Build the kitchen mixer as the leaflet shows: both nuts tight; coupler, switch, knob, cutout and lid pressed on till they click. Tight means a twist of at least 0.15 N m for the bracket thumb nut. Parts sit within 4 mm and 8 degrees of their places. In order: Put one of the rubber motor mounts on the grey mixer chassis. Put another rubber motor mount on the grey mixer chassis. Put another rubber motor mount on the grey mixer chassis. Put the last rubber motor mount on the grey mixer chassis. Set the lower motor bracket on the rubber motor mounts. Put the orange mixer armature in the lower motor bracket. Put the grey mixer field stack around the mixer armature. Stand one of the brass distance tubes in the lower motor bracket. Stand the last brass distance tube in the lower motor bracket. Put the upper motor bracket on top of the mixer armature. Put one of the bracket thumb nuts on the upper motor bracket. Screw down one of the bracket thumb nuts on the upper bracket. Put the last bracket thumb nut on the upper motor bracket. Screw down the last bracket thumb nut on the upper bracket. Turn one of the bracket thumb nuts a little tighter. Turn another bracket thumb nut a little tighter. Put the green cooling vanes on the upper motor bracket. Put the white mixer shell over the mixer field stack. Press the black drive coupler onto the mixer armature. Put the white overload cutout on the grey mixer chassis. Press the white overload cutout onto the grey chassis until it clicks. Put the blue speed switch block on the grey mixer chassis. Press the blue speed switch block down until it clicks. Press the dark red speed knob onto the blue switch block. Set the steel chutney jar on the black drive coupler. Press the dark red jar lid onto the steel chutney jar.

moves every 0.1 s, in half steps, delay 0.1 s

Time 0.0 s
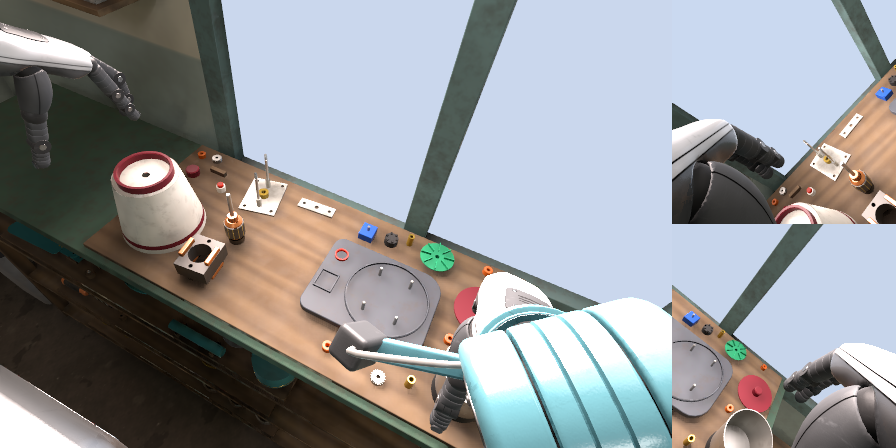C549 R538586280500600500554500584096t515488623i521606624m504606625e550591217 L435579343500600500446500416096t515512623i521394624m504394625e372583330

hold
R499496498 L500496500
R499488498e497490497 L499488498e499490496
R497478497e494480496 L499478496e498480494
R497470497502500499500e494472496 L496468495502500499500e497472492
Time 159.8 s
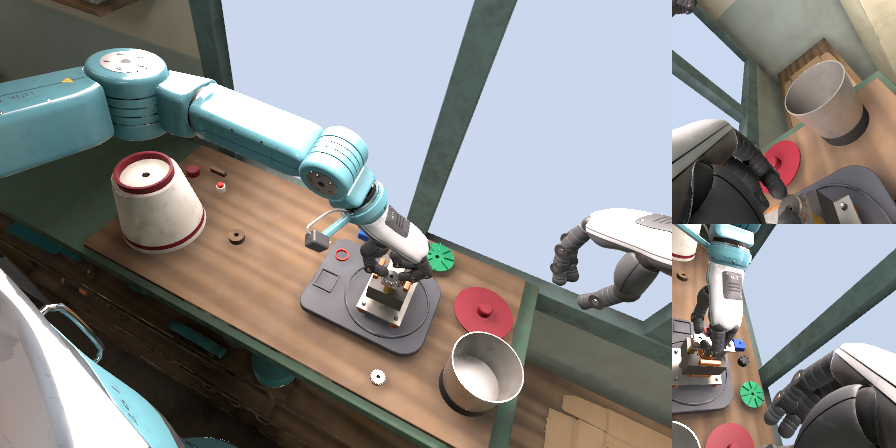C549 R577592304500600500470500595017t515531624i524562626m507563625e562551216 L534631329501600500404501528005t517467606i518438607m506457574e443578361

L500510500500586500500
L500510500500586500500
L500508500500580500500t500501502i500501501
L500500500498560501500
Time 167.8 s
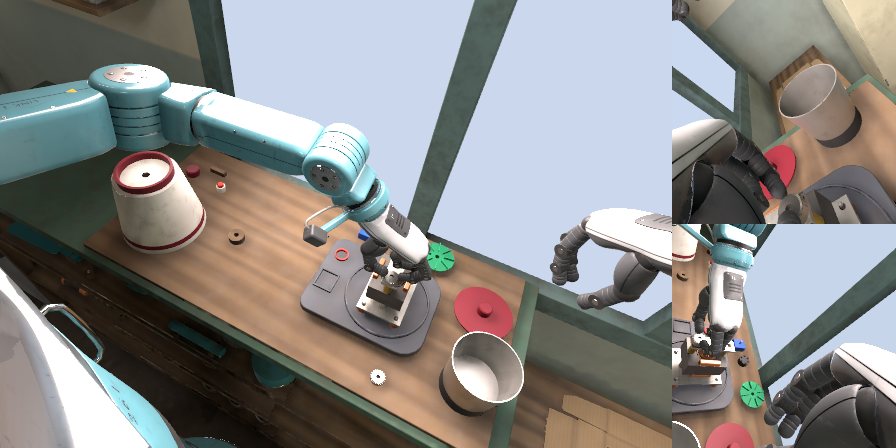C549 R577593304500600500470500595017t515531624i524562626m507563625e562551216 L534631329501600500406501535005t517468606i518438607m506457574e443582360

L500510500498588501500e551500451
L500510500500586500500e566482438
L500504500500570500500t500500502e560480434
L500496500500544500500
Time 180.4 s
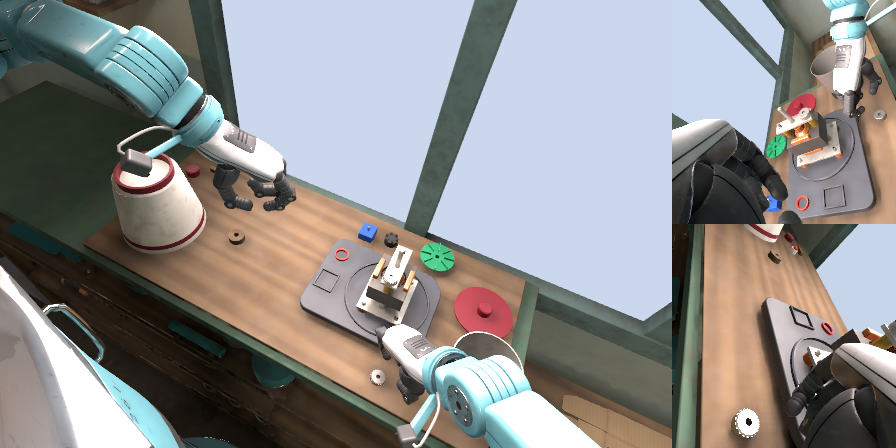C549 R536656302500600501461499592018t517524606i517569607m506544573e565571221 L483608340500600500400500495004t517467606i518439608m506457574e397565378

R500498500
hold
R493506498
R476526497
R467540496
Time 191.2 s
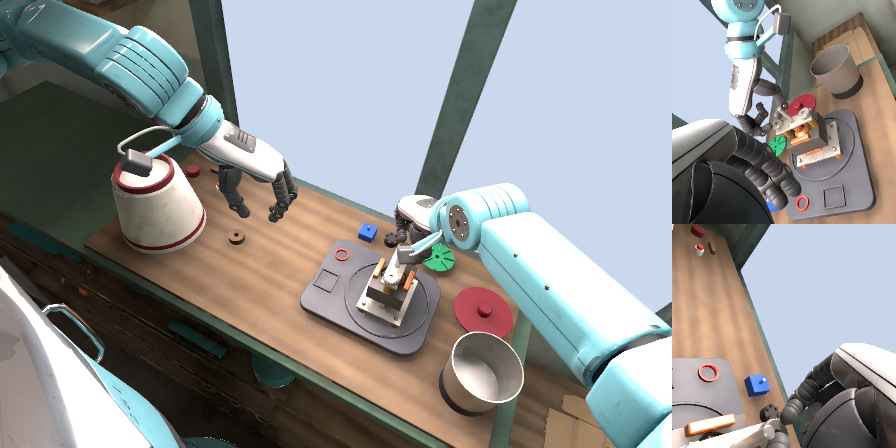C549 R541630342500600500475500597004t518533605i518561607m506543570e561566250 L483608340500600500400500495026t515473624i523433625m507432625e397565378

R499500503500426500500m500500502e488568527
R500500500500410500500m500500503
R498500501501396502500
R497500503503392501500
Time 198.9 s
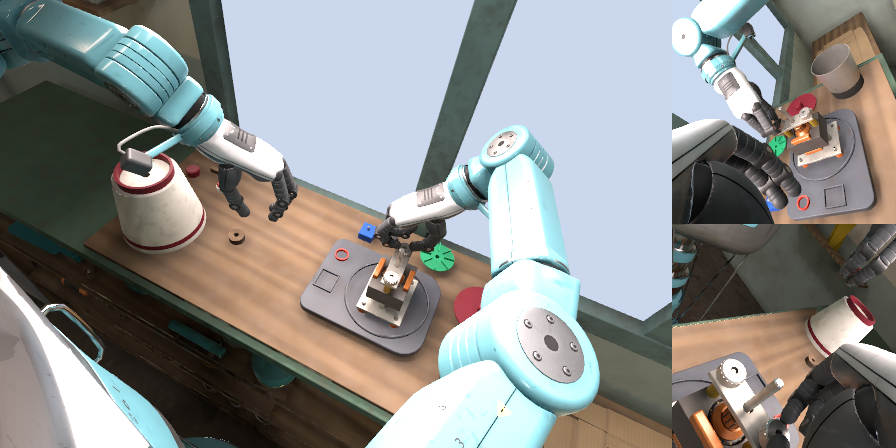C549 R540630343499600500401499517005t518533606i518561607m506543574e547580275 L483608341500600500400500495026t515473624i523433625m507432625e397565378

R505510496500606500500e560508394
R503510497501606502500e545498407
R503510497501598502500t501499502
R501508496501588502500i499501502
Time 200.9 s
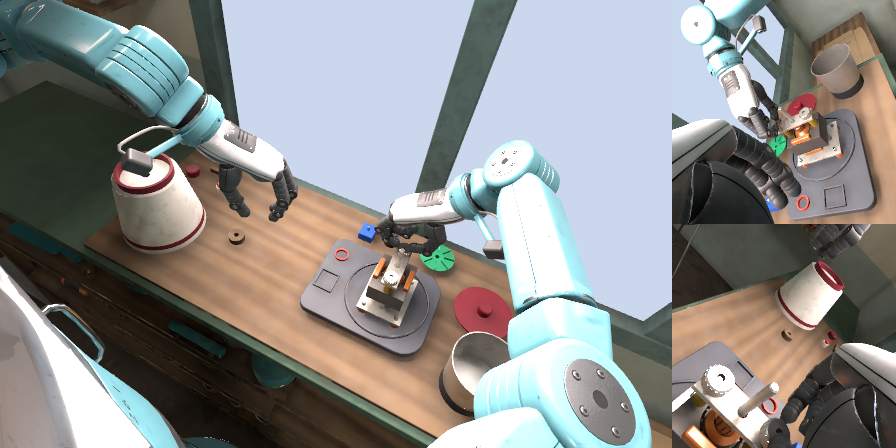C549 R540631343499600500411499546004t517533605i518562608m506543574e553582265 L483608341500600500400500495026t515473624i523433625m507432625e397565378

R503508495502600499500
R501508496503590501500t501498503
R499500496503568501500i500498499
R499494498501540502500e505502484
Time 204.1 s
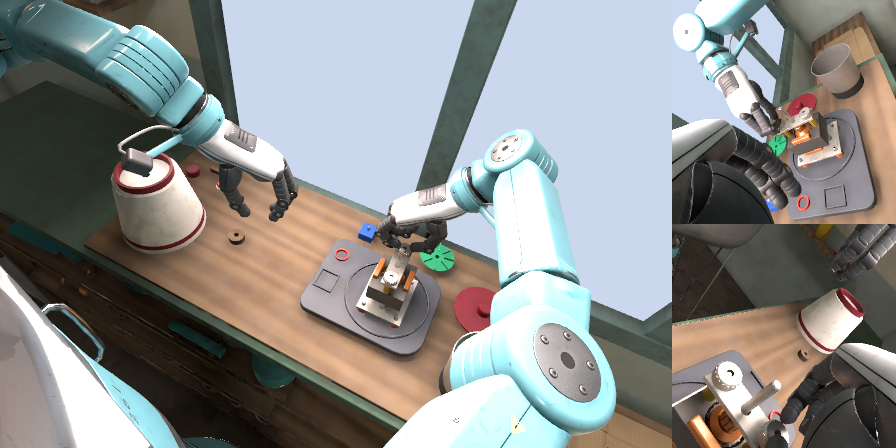C549 R540630343498600501401498511005t518532606i518561608m506543574e545580277 L483608341500600500400500495026t515473624i523433625m507432625e397565378

R504510501497564497500t500500501
R504510499499594498500e570520394
R506510498499610498500
R503510495500610500500t500499502
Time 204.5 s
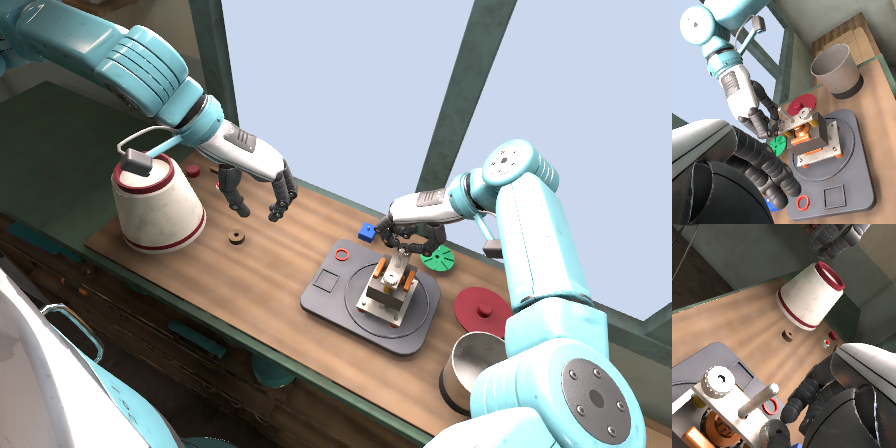C549 R540631343500600500411499546004t517533605i518562608m506543574e553583265 L483608340500600500400500495026t515473624i523433625m507432625e397565378

R501508496501600502500
R501508496503590501500t501498503i500498500
R499500496503568501500t501497503e510502467
R499494498503540501500
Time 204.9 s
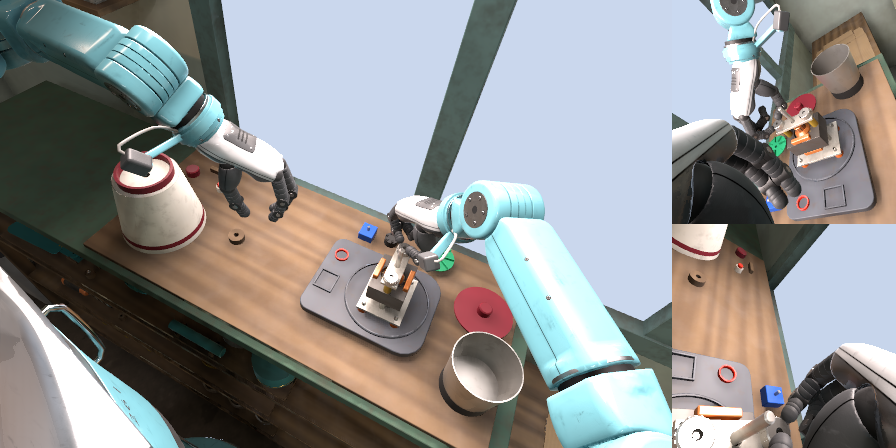C549 R541631343500600500464500593004t517534605i518562608m506543574e560581250 L483608341500600500400500495026t515473624i523433625m507432625e397565378

R499494498501490502500t501497503i500498499
R499496498500442500500
R498500501502414499500t500499500i500499499
R499500503502402499500t500501499
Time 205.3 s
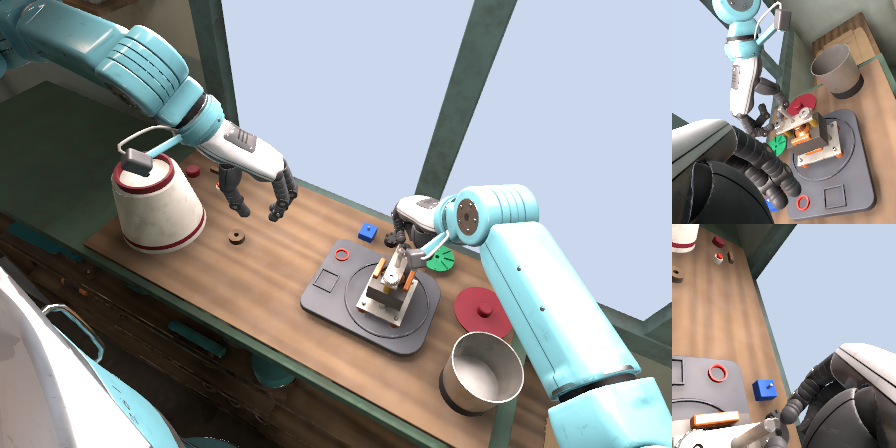C549 R540630342499600500461500592006t518531608i518561608m506543574e560582250 L483608341500600500400500495026t515473624i523433625m507432625e397565378

R499500503501396502500t500501498
R497500503501394502500i500501500
R496500501500396500500t500501499
R496506501499424498500
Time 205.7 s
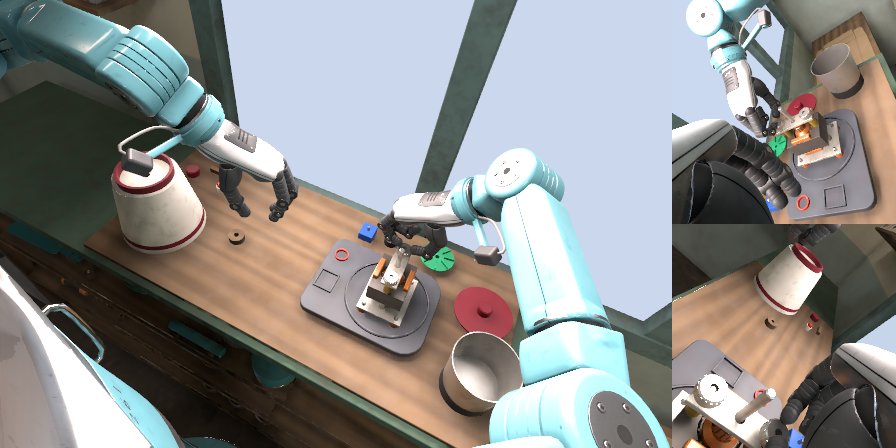C549 R540630342498600500410498544005t518532607i518561608m506543574e553583266 L483608341500600500400500495026t515473624i523433625m507432625e397565378

R498512501499460498500
R504512499499514496500
R504510499499564496500e557518424
R504510499499596498500e572520392
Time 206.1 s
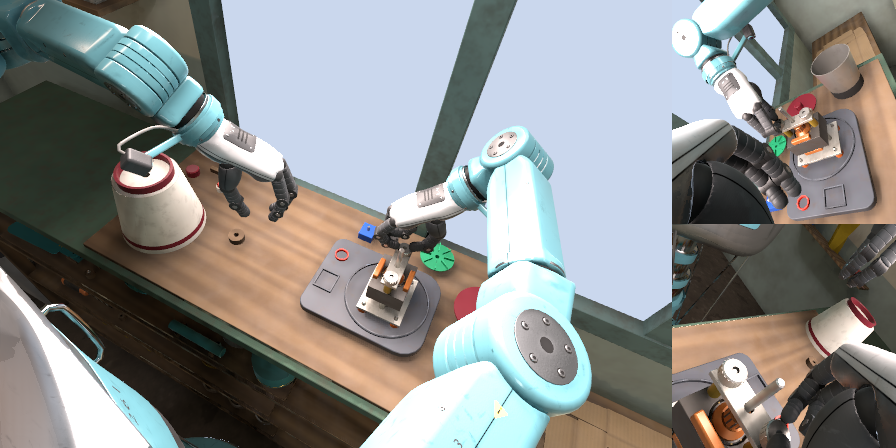C549 R540631343498600500401498515005t518533605i518562608m506543574e546581276 L483608341500600500400500495026t515473624i523433625m507432625e397565378

R503508497500608500500t500499502i500499500e562514389
R503508495500608500500t501498503e547504402
R501508496501602502500i500498500e534494423
R501508496503592501500
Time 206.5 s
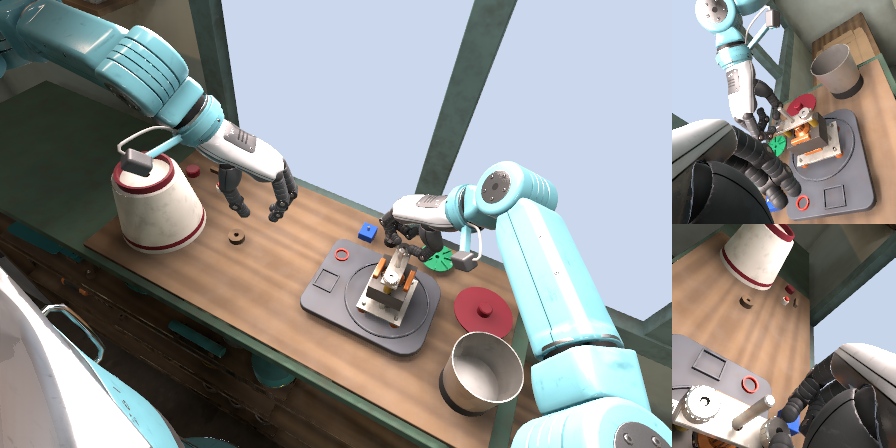C549 R540631343500600500435500576004t517534605i518563608m506543574e558583256 L483608341500600500400500495026t515473624i523433625m507432625e397565378

R499500496503568501500t501497504
R499494496503538501500i500498499
R499496498501488502500t501496503
R499498498500442500500t501497502
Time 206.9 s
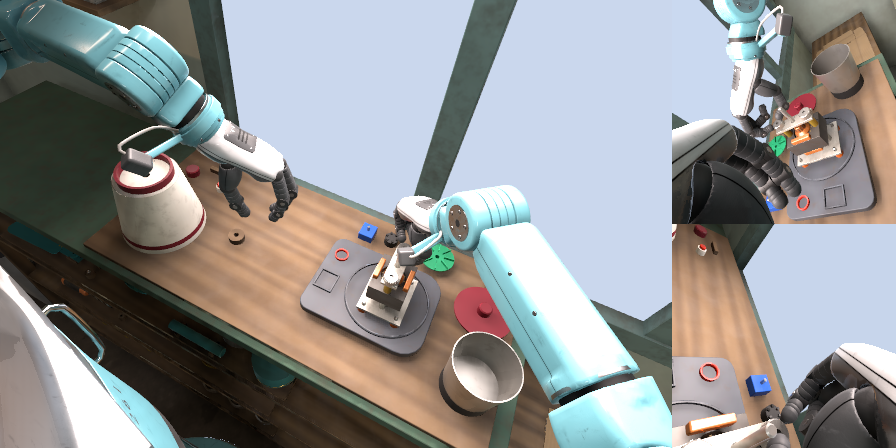C549 R541630342500600501479499598004t517533607i518562608m506543574e561581248 L483608341500600500400500495026t515473624i523433625m507432625e397565378

R498500501500416500500i500501500
R499500503502402499500t500501499
R497500503501396502500t500502498
R497498503501394502500
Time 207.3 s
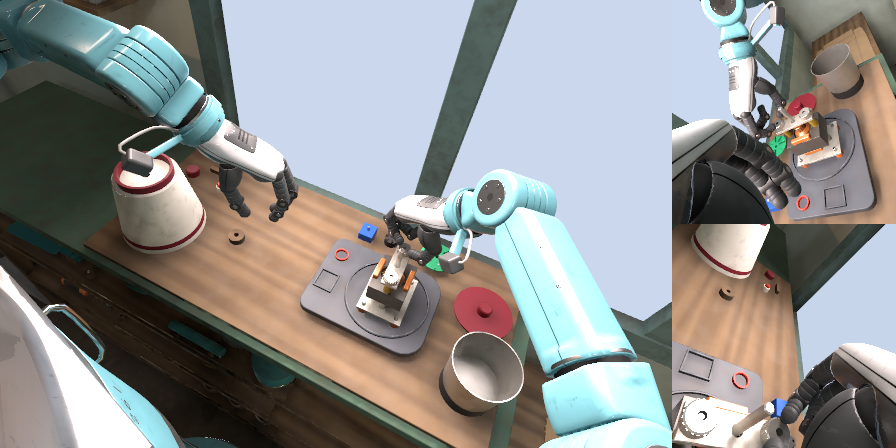C549 R541630342500600500433500574007t518531609i518562608m506543574e558583256 L483608341500600500400500495026t515473624i523433625m507432625e397565378

R497498503500398500500
R496498501502432499500
R497500499499470498500
hold
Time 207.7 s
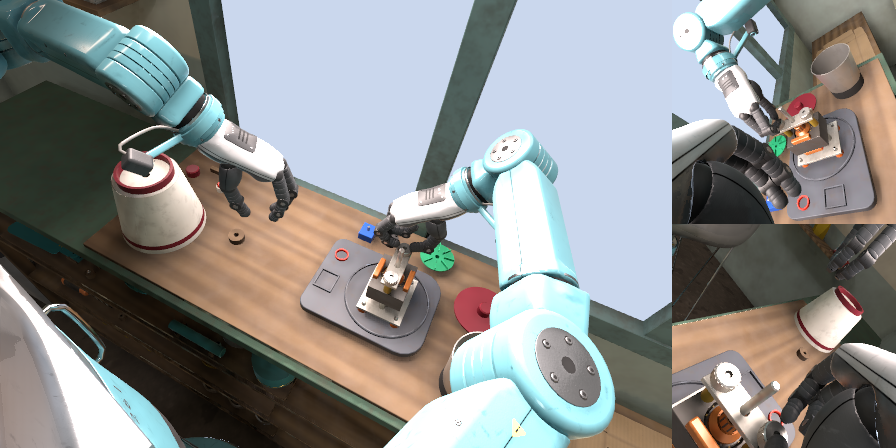C549 R539630343497600500402497517006t518532607i518562608m506543574e547581275 L483608341500600500400500495026t515473624i523433625m507432625e397565378

R502500499499500498500
hold
hold
R500508500499492498500
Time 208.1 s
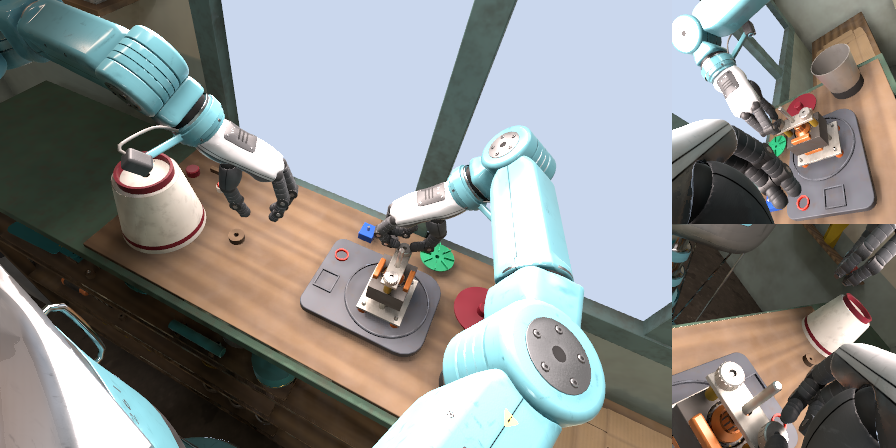C549 R540630343498600500401498514005t518532607i518562608m506543574e546581276 L483608341500600500400500495026t515473624i523433625m507432625e397565378

R500514500499490498500
R501514502500524500500e520506472
R503512501500566500500t499500500i500499500
R504510499500596500500
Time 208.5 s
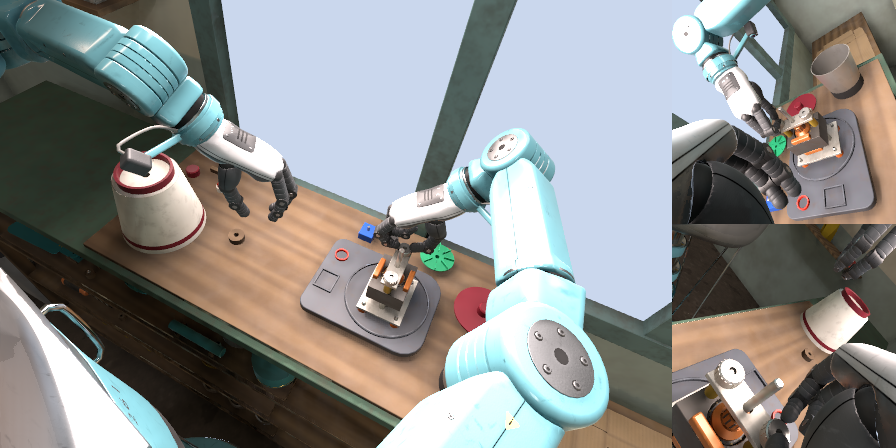C549 R540631343499600500403499524005t518533605i518562607m506543574e547581275 L483608341500600500400500495026t515473624i523433625m507432625e397565378

R503510497500610500500
R501508497501608502500t500499502i500498500e546498405
R501508496501598502500t500498503
R501506496501588502500e520492451
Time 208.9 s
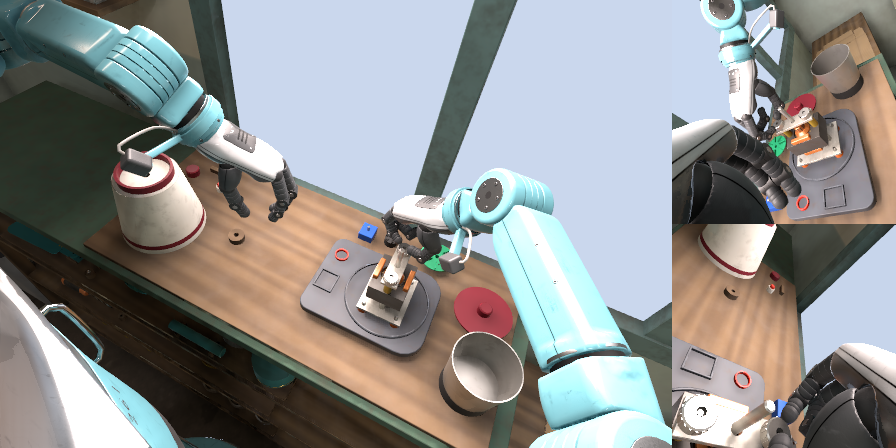C549 R540631343500600500444500583004t517534605i518562608m506543574e558583255 L483608340500600500400500495026t515473624i523433625m507432625e397565378

R499500496503566501500t501498503e509506470
R499494498503536501500i500498499
R499494498501484502500i500498499
R500498500501438502500t501498502i500497499
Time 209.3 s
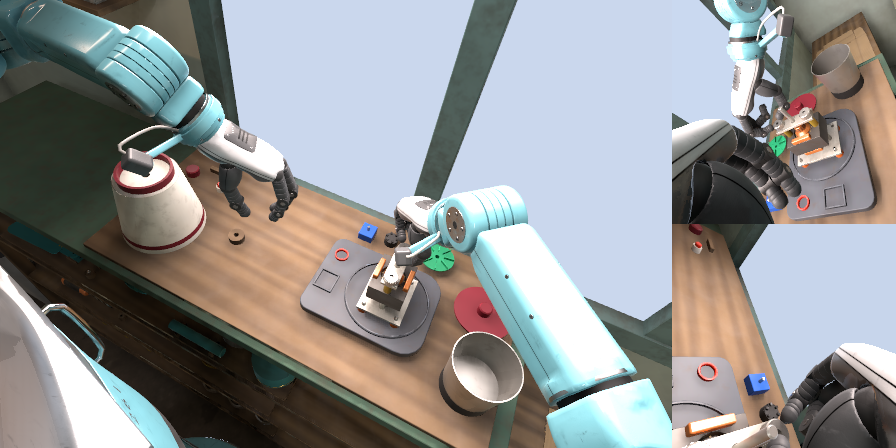C549 R540630342500600501478500598005t517532607i518562608m506543574e561582248 L483608341500600500400500495026t515473624i523433625m507432625e397565378

R499500503501412502500t501500500i500499500
R499500503500402500500t500501499i500501500
R496500501500396500500
R496498501500420500500
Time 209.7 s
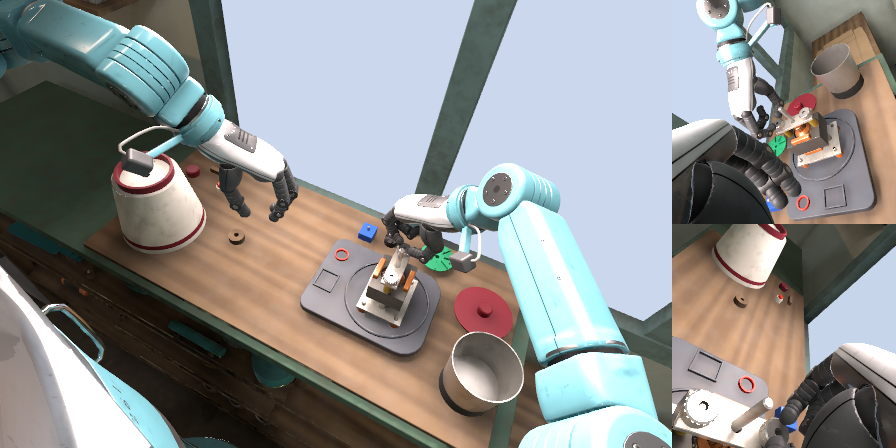C549 R540630342499600500425499566005t518532607i518561608m506543574e558583256 L483608341500600500400500495026t515473624i523433625m507432625e397565378

R498498501500462500500
hold
hold
hold
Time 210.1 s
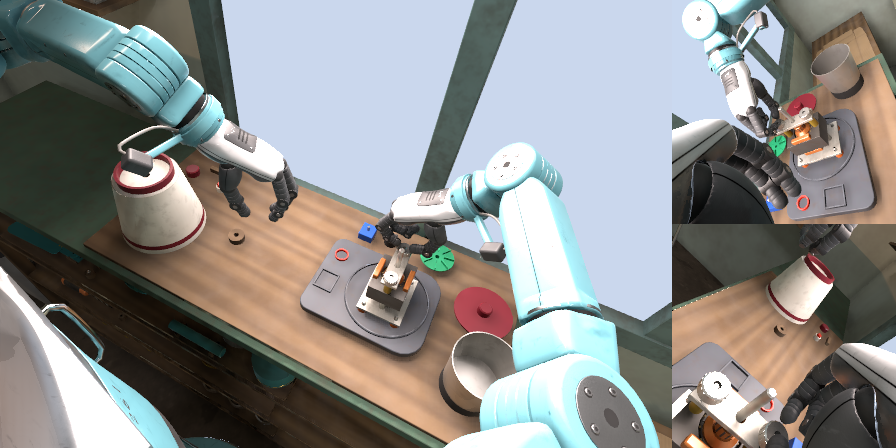C549 R540630342499600500410499544005t518533607i518562608m506543574e553583266 L483608340500600500400500495026t515473624i523433625m507432625e397565378

hold
R500500500500464500500
R500502500502434499500
R497508503502440499500
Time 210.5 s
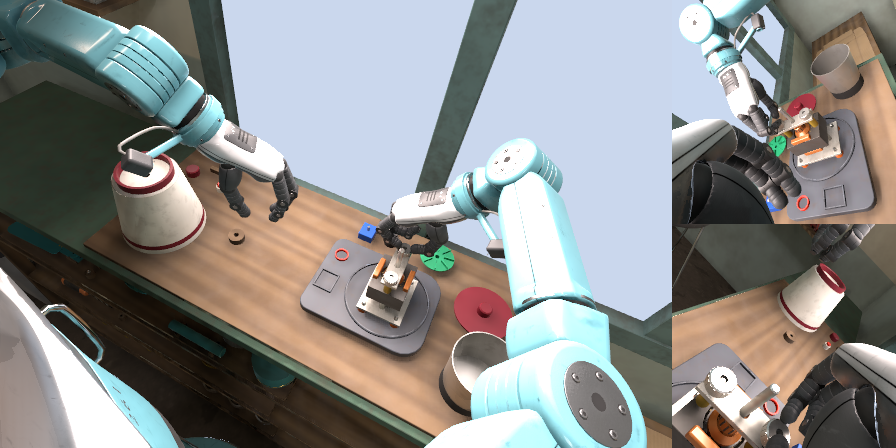C549 R540630342499600500404499529005t518533607i518562608m506543574e551583268 L483608340500600500400500495026t515473624i523433625m507432625e397565378

R496514501500468500500
R500514500497520499500
R502514499497568499500
R504512499500596500500e569526391
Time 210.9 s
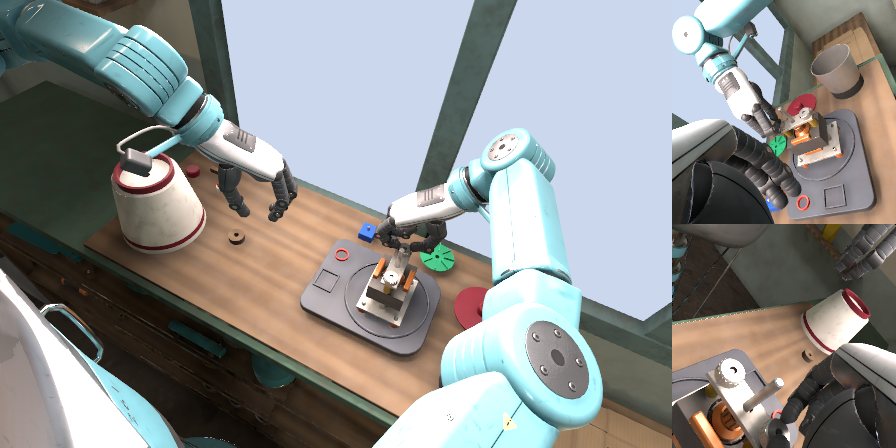C549 R540631343500600500405500531005t517533606i518561607m506543574e549583270 L483608340500600500400500495026t515473624i523433625m507432625e397565378

R503512497500608500500e560514389
R501512497501608502500e546502405
R501512497501600502500i499500502
R501510497501588502500i499501502
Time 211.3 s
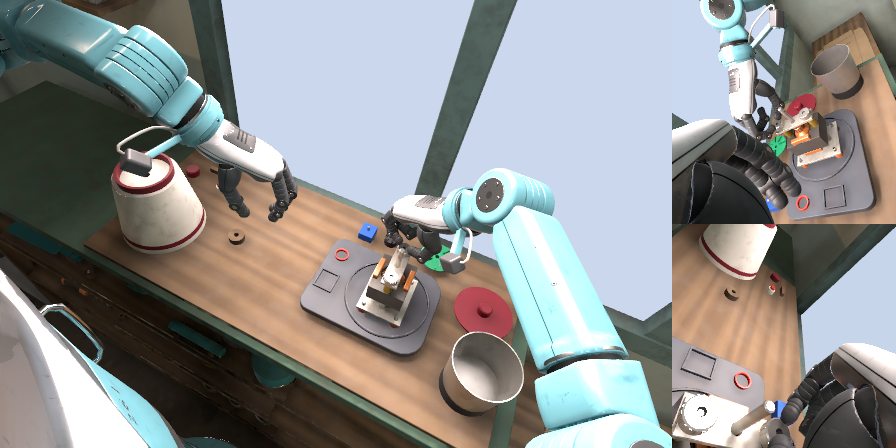C549 R540631343500600501451500587004t517533606i518561607m506543574e559583252 L483608340500600500400500495026t515473624i523433625m507432625e397565378

R501502497501566502500t502499502
R499498498501536502500i499501503
R499498498501484502500i499501502
R499498498500438500500
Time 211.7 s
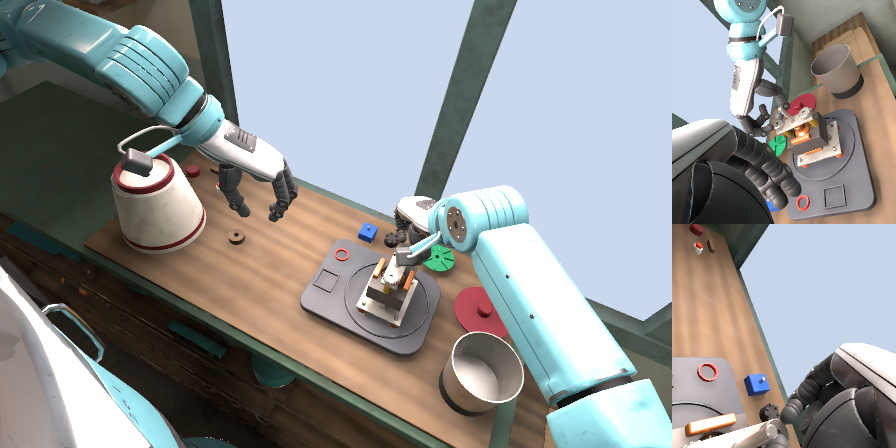C549 R540630342500600501477499597005t518533607i518562609m506543574e561582248 L483608341500600500400500495026t515473624i523433625m507432625e397565378

R500500500500412500500
R499502503500402500500t499500499
R496502501500396500500i500499499
R496502501500394500500
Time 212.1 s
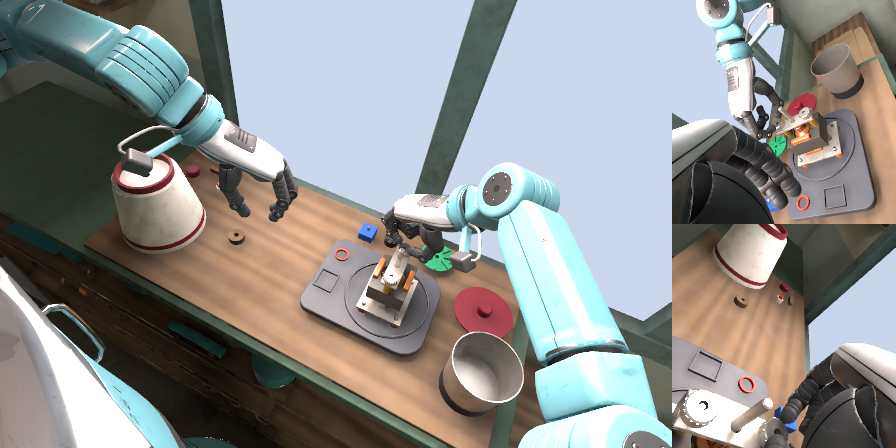C549 R540630343499600500425499566006t518532607i518563609m506543574e558583256 L483608341500600500400500495026t515473624i523433625m507432625e397565378

R498502501500398500500i500499499
R498506501500426500500i500499499
R500512500499464498500
R504514501499522496500e519506475
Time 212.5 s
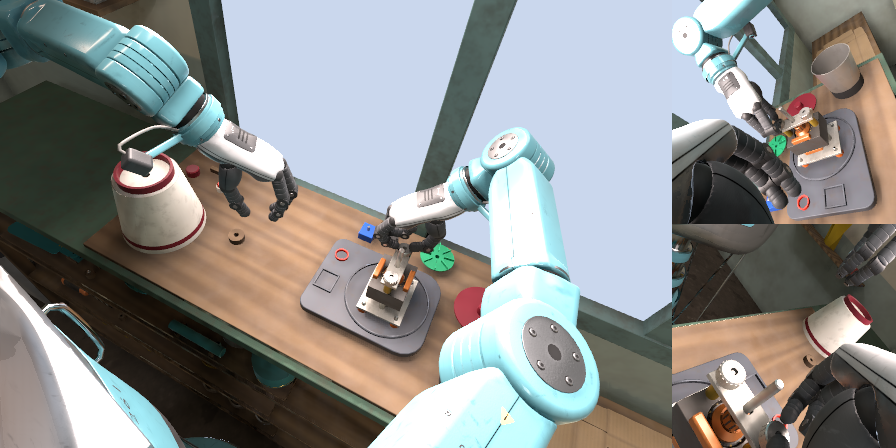C549 R539631343498600500401498511005t518532606i518562608m506543574e546581276 L483608341500600500400500495026t515473624i523433625m507432625e397565378

R504512501499568498500t500500501e560518419
R506510498499598498500
R505510496500610500500
R503508497500610500500t501499503
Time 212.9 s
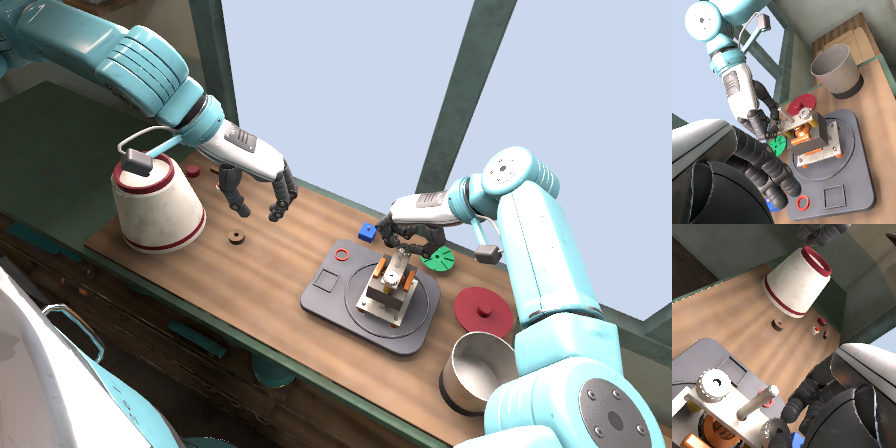C549 R540631343500600500417500556004t517533604i518562608m506543574e553583265 L483608341500600500400500495026t515473624i523433625m507432625e397565378

R503510497501600502500
R501508496503588501500t501498503
R499502496503566501500t501498503i500498499e513484468
R499496498503536501500t501497504
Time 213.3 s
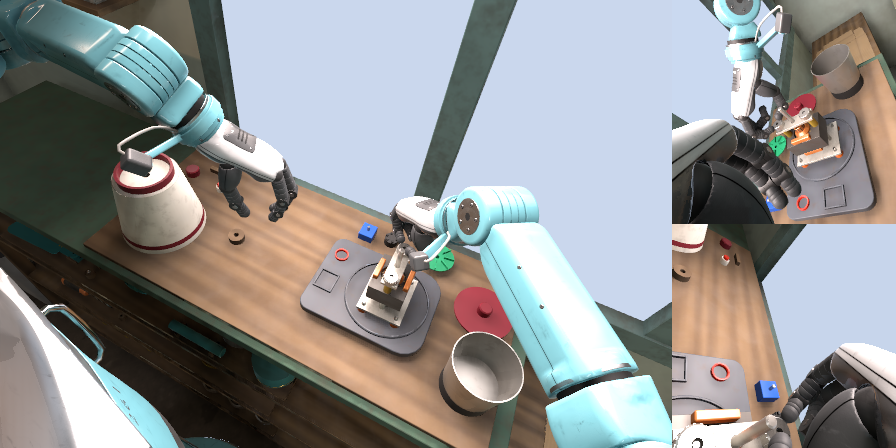C549 R541631343500600501470500595004t517534605i518563608m506543574e560582250 L483608341500600500400500495026t515473624i523433625m507432625e397565378

R499496498501484502500
R499498498500438500500
R498500501502412499500i500500501
R499500503502402499500
